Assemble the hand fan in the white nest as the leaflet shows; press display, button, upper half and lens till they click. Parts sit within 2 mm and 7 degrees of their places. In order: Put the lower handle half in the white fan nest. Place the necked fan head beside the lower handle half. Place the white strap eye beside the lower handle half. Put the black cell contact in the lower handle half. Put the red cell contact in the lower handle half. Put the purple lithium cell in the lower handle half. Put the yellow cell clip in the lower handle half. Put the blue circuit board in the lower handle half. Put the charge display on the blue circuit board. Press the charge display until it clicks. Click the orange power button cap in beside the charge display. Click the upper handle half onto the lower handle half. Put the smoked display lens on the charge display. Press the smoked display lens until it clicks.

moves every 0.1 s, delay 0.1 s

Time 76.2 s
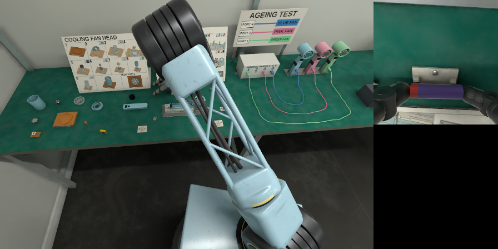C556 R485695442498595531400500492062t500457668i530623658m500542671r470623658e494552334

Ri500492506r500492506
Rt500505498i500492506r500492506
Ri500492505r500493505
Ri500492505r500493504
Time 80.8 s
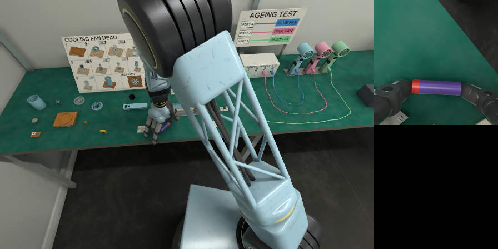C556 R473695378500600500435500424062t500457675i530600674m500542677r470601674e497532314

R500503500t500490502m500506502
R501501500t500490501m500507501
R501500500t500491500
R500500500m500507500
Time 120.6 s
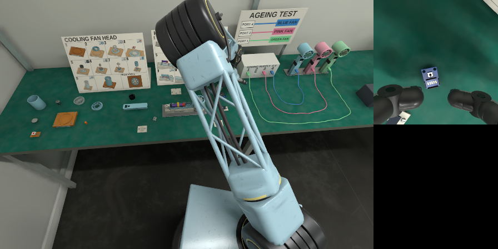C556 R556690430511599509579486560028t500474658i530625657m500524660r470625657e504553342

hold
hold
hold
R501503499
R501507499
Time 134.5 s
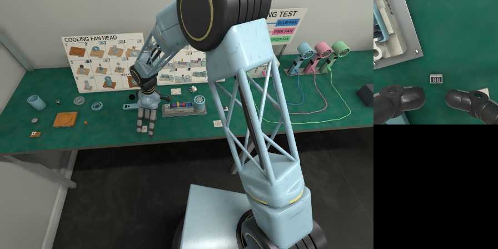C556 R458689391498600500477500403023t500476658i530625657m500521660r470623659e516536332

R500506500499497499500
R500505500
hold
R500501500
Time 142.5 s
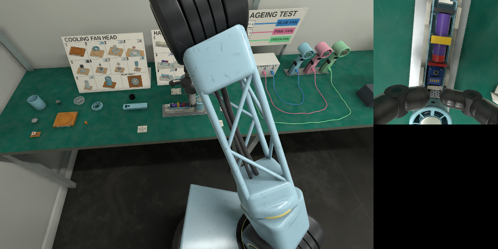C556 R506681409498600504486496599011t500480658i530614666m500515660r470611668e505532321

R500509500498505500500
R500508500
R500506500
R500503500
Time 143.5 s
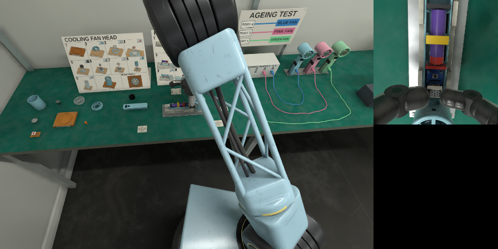C556 R506685409498600501492499600011t500480658i530614666m500515660r470611668e503536324

R500503500
R500503500500500501500
R501503500
R501503500
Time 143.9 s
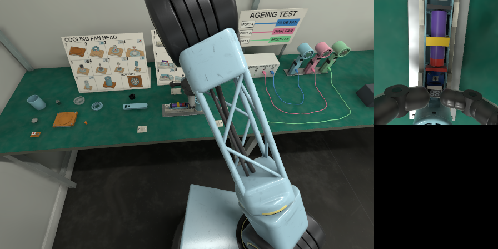C556 R506686409497600500492499600011t500480658i530614666m500515660r470611668e504537325

R500503500
R499503500
R500502500
hold
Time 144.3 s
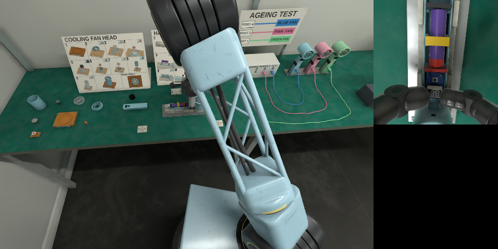C556 R506687409497600500492499600011t500480658i530614666m500515660r470611668e504537326

hold
hold
Rt500501499m500498499r500503498
Rt500500499m500499500r500501500
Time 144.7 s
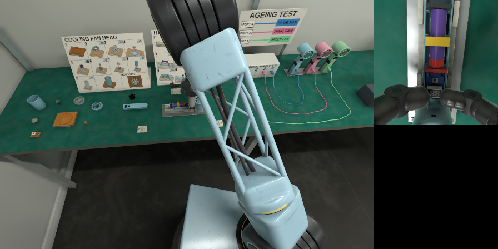C556 R506687409497600501492499600011t500480658i530614666m500515660r470611668e504537326

Rt500499500m500501500
Rt500499500
Rt500498500m500502500
R500500500t500496500i500504497m500505500r500504497
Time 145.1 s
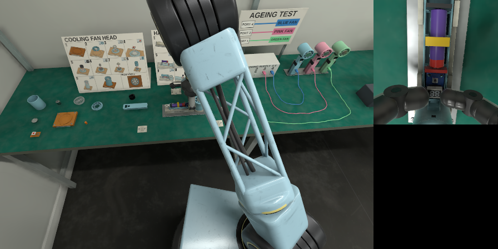C556 R506688409497600500492499600013t500480658i530614666m500516661r470612667e504537326

Rt500498500i500507494r500509493
Ri500508493r500510492
Ri500507494r500508493
Rr500505496
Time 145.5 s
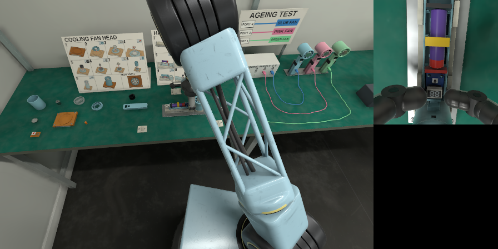C556 R506688409497600500492499600020t500477658i530621660m500520661r470620661e504537326

Ri500503498
hold
Rr500500499
hold
Rr500501499
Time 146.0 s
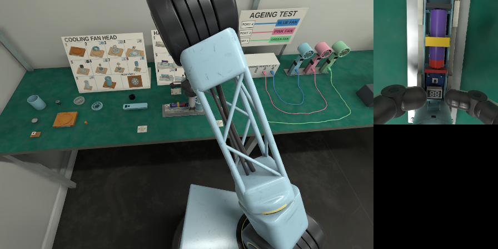C556 R506688409497600500492499600020t500477658i530625657m500520661r470623658e504537326

hold
R500497499501500499500
R500494499501501498500t500502500m500498500
R500494499501501498500t500505500m500494500
R501497500t500505500
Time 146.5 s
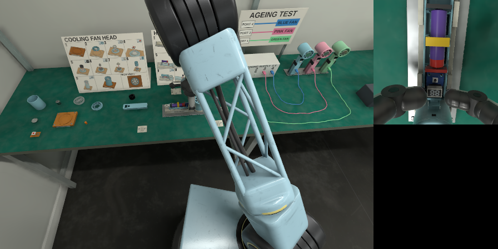C556 R506686409498600501492498600019t500478658i530625657m500520661r470625657e503537325

R501499500t500504500m500494500
Rt500504500m500494500
R500500500m500494500
R500502500t500504499m500494499
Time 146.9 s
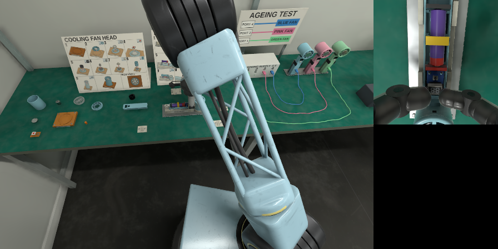C556 R506686409499600502493498600005t500483658i530625657m500512661r470625657e502536324

R501503500t500504499
R501503500t500504500
R500504500t500504500
R500506500t500505500m500499500
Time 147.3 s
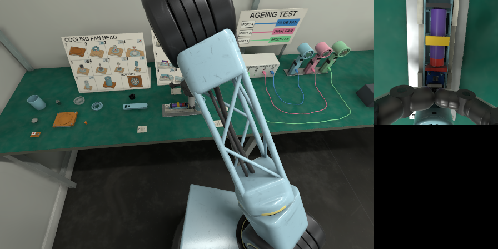C556 R506687409499600502493498600000t500487658i530625657m500508660r470625657e502537324

R500507500t500501499i500499501m500497499r500498502
R500509500t500502498i500496503m500493497r500494505
R500509500t500504497i500492506m500490495r500493506
R500509500i500493506r500492506e495506503
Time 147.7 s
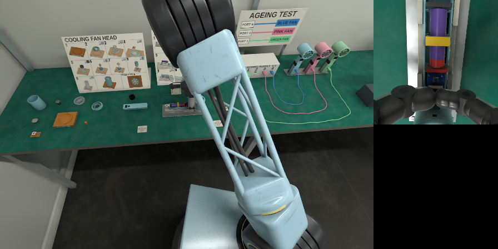C556 R506688409499600502493498600000t500488657i530623659m500507659r470623659e502537325

Ri500492506r500492506
Ri500492506r500492506
Ri500492506r500492505
Ri500492505r500492505
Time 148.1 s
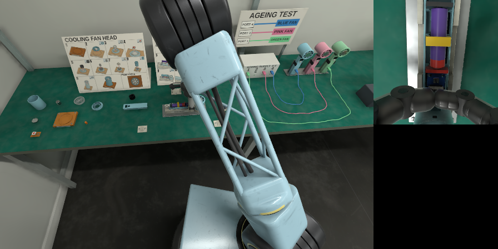C556 R506688409499600502492498600000t500488655i530613666m500506657r470613666e501538326

Ri500493504r500492505
Rr500492505
Ri500495503r500492504
R500505500i500494503
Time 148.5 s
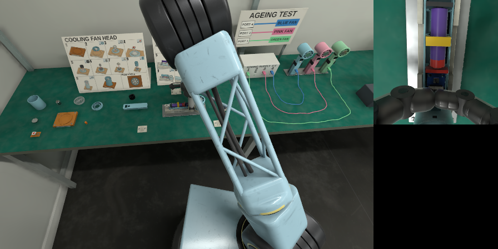C556 R506688409499600502492498600000t500488655i530604672m500506657r470603673e501538325

R500502500
R500496500t500503500i500500499m500494498r500501499
R500488500t500498501i500512493m500502500r500513493
R500484500t500492502i500519488m500511501r500520488
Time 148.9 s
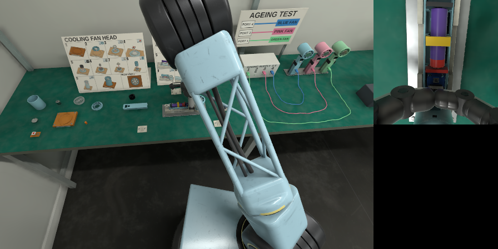C556 R506687409499600502492498600000t500488656i530599675m500506659r470598675e502537325

R500485500t500490502i500521485m500514501r500520487
R500490500t500492501i500515489r500515488
hold
R500497500r500505496
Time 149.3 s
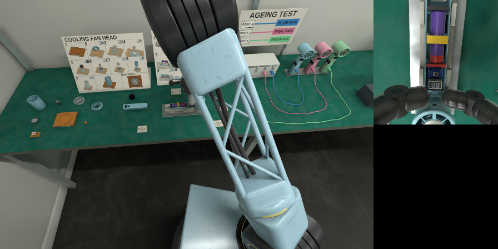C556 R506682409499600502492498600016t500479658i530621660m500519660r470620661e503535322

hold
hold
hold
R501494500
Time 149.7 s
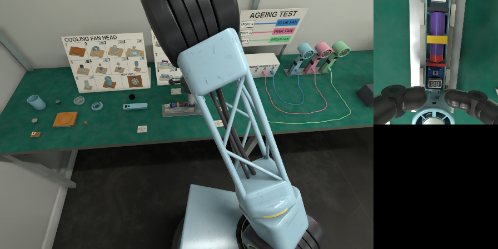C556 R506681409499600502492498600020t500478658i530625657m500521660r470625657e503534322

R500488499501498500500t500502500m500498500
R495482498503495501500t500502499m500498499
R489481497504491501500t500504499i500497502m500495498r500497502
R478483495506487501500t500500499i500500499m500499500r500499500
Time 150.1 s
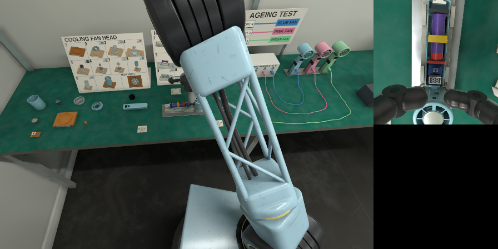C556 R505677409498600503490496599017t500479658i530625657m500519660r470625657e504532319

R469487493508484502500t500502499i500499501m500497499r500499500
R462492492509482502500t500500501i500502498m500501501r500505496e500488481
R460496492509482502500r500508493
R457499491509481502500r500505496
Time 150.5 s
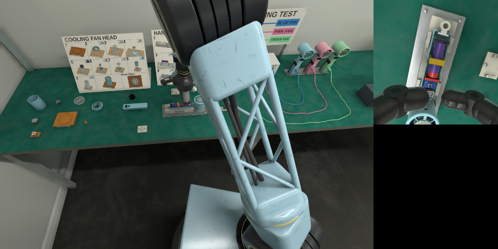C556 R494672407495599513470486594013t500480657i530624658m500517659r470619662e506526312

R458500491509481502500r500503497
R458499491509481502500
R457500491509481501500
R456500491509481501500
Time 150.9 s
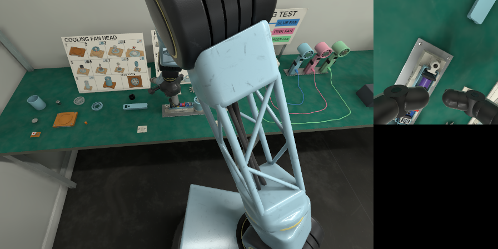C556 R477672403488597523446475581015t500480658i530624657m500518660r470624657e506524308

R456500491508481501500
R455500492507481500500
R454500492505480498500e489505498
R452500491504480497500e485507498
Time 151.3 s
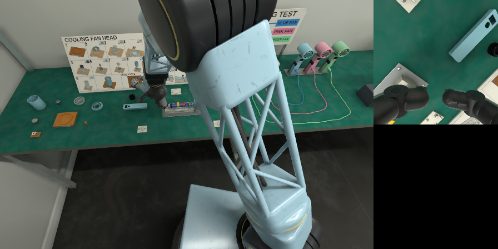C556 R459672400481594529427467560015t500480658i530624657m500518660r470625657e505524306

R453500491504480497500e485508499
R453500491504480497500
R453499492504480497500
R453499492504480497500
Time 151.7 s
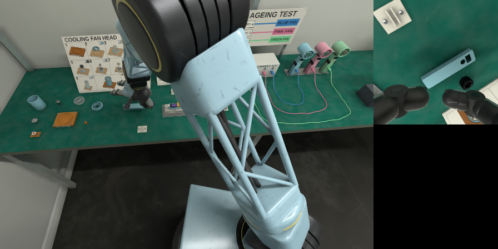C556 R440672397477593528412468535015t500480658i530624657m500518660r470625657e499527305

R453500492504480497500
R453500492505480497500
R452500491505480497500
R453499491504480496500
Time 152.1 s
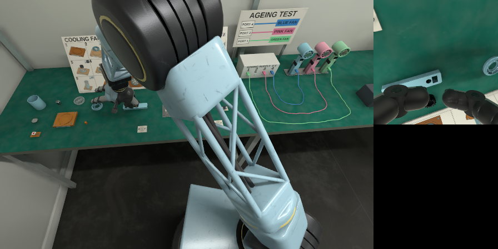C556 R420672393474593527404472507015t500480658i530624657m500518660r470625657e492531306

R454499491502480495500e481516503
R455499493501481494500e479519504
R454500493500481493500e478523507
R455499493499481492500e478526509
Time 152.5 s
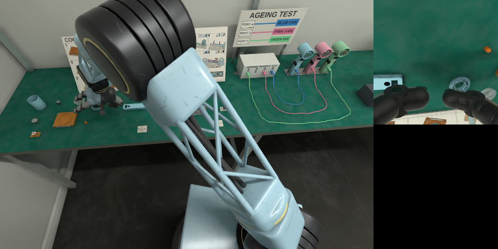C556 R401671390474594523404479479015t500480658i530624657m500518660r470625657e485538308

R456500494498481492500e477529511
R457502493497482492500
R458506493496482491500
R462514494496482491500
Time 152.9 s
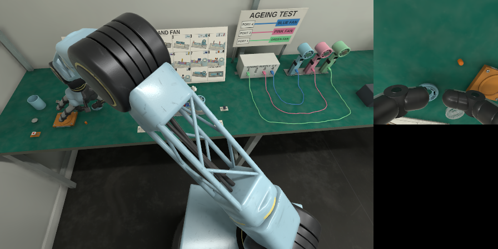C556 R383672387481597514411489455015t500480658i530624657m500518660r470625657e475549312

R467522496496482491500
R476528497495484492500
R484529498495486493500
R492527500496488495500
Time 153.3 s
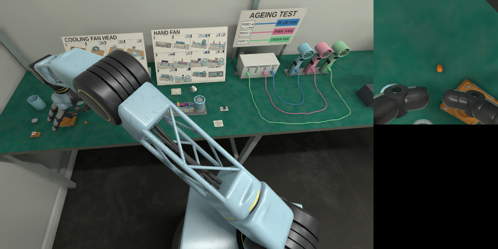C556 R370679385492600505424497435015t500480658i530624657m500518660r470625657e465570318

R497522500497490496500
R499516501498494497500
R500512500499497499500
R500507500
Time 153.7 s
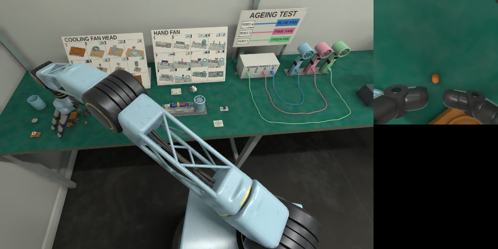C556 R368689384498600499434498425015t500480658i530624657m500518660r470625657e460584323

hold
R500500500500500500500
hold
hold
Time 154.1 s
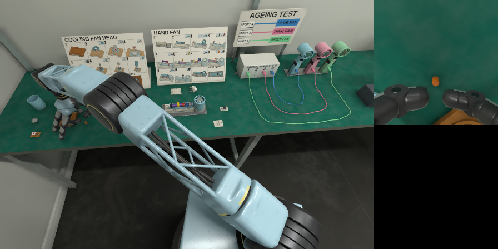C556 R368691385498600499435498424015t500480658i530624657m500518660r470625657e460585323

hold
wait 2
R500502499
R500506499
R500510498
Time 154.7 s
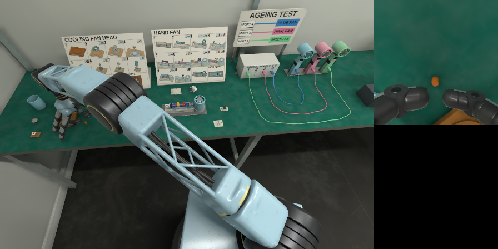C556 R368691384498600499435498424015t500480658i530624657m500518660r470625657e460585323

R500513499
R500512499
R500510500
R501506500
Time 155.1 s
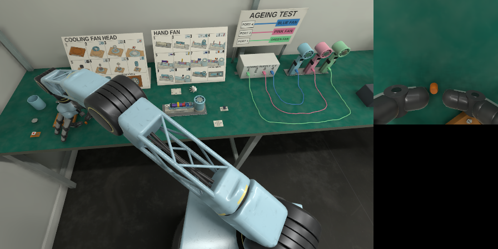C556 R368696384498600499435498424015t500480658i530624657m500518660r470625657e459588323

R501504500
hold
hold
Rt500502500m500499501
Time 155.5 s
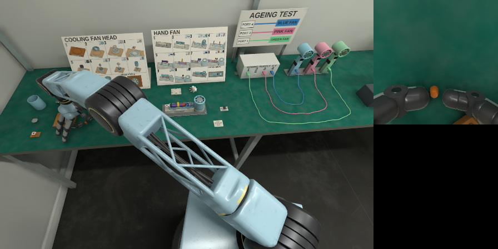C556 R368698384498600499435498424015t500480658i530624657m500518660r470625657e459588324

Rt500505500m500496501
Rt500505500m500495500
Rt500504500m500494500
Rt500504500m500494500
Rt500504500m500495500
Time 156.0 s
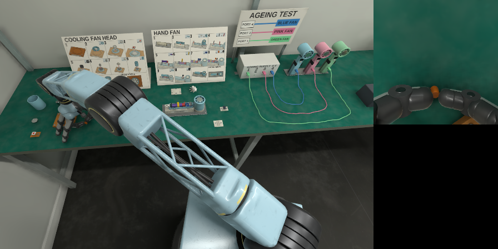C556 R368698384498600499435498424004t500485658i530624657m500512660r470625657e459588324

Rt500500499i500500501m500498499
Rt500501498i500498502m500497497r500495504
Ri500494505r500493506
Rt500503498i500493506m500496498r500493506
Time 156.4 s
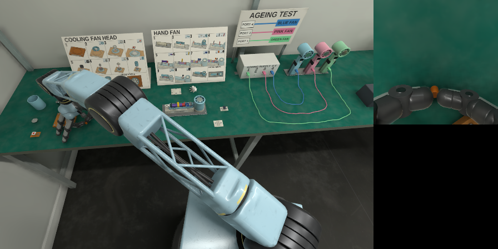C556 R368698384498600499435498424004t500485658i530623658m500511660r470622659e459588324

Ri500493506r500493505
Ri500493505r500493505
hold
Ri500495503r500497503
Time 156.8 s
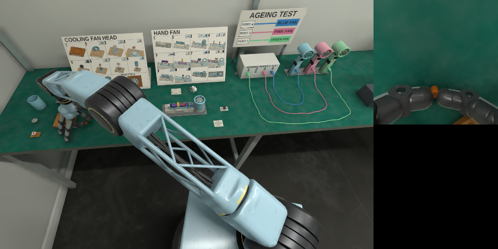C556 R368698384498600499435498424004t500485658i530614665m500511660r470613666e459588324

R500498500
R500496500
R500492500r500501499
R501487500500501500500r500503497
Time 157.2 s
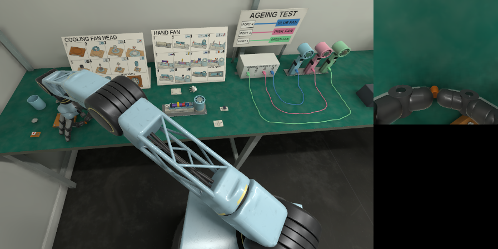C556 R368697384498600499435498424004t500485658i530611667m500511660r470612668e459588324

R501481500501503502500
R502477500502507504500r500498501
R505472500504511506500e509461487
R509469500504514507500
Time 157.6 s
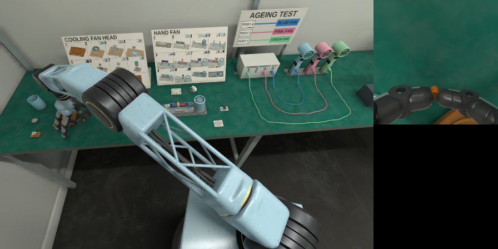C556 R368689384495600501430497429004t500485658i530611667m500511660r470613666e461582322

R515467501505516508500
R523468503505517509500
R531474504504518509500
R537481505503518509500
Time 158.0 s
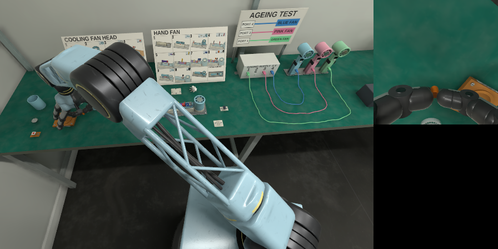C556 R375677385484598510416492446004t500485658i530611667m500511660r470611667e468562316

R541490507503518509500
R543496507503518509500
R544499507502519508500
R546500507501519508500e521475490
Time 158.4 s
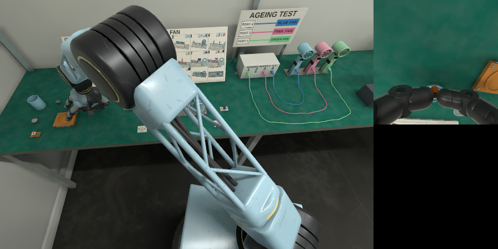C556 R391673388476595519407482469004t500485658i530611667m500511660r470611668e479545311

R546500508500519507500e519478492
R547500507498519506500e518481494
R547500508497519504500
R547500508496520503500
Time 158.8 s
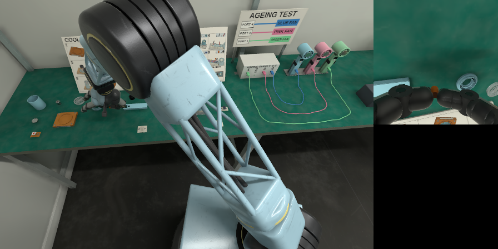C556 R410673391472593525404473495004t500485658i530611667m500511660r470611668e487536308

R547500509495520503500
R547500509495520503500
R548500509495520503500
R547499508496520503500
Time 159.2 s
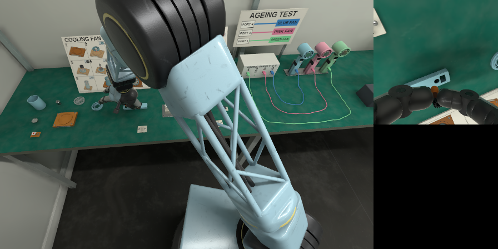C557 R428673395475593527408469523004t500485658i530611667m500511660r470611668e494530307

R547500509496520504500
R547500509496520504500
R548500509496520503500
R547500508495520502500e507495497
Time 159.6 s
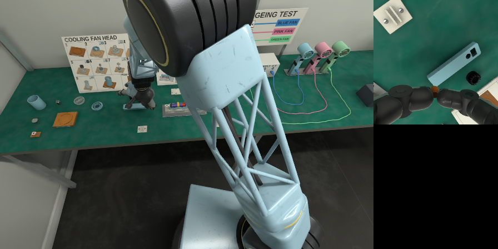C557 R448673398478593529420466550004t500485658i530611667m500511660r470611668e501526307

R545500509494520501500
R544500509493520500500
R544499509492519499500
R544499508491519498500
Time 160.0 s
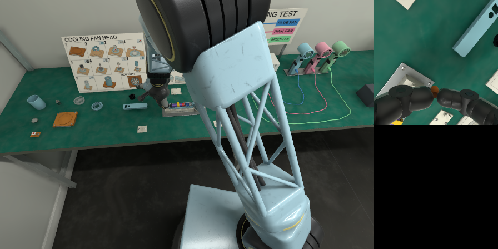C556 R466673402484595526438469573004t500485658i530611667m500511660r470611668e504524307

R543500509491519498500
R542500509491519498500
R542501510491518497500
R542502509491518497500
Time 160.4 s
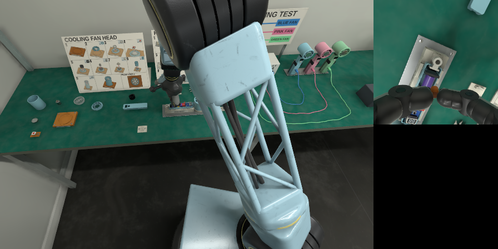C556 R483673405491598517460481589004t500485658i530611667m500511660r470611668e505525310

R539506508491518497500e493512514
R535510507492517497500e491515516
R526515506493514497500e491516517
R517518504495511498500e491516517
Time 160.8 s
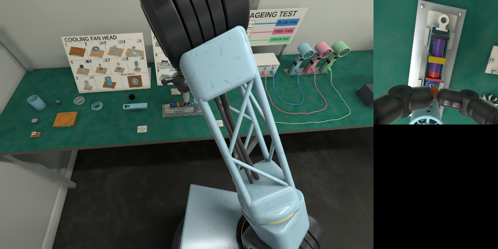C556 R499676408498600507482493598004t500485658i530611667m500511660r470611668e503530315

R509517502496508499500
R504515501498505499500
R501511501
R500507500
